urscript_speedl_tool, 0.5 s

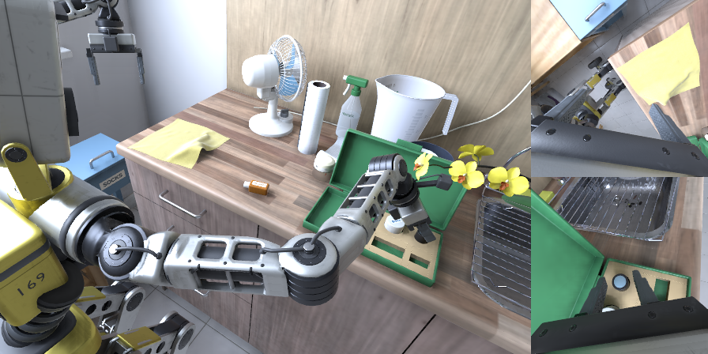R 416 518 492, 67 74 -4, -6 0 -100, 46. L -393 363 864, 6 97 -25, 97 0 24, 110. Base. Camera 573, 4 62 78, 100 -7 0

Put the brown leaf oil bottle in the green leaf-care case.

speedl(in_tool([-0.097, -0.052, -0.141, -0.04, -0.09, 0.08]), a=5) # right
rq_move(144) # right
speedl(in_tool([0.000, 0.000, 0.000, 0.00, 0.00, 0.00]), a=5) # left
rq_move(0) # left
set_base([0.000, 0.000, 0.000])
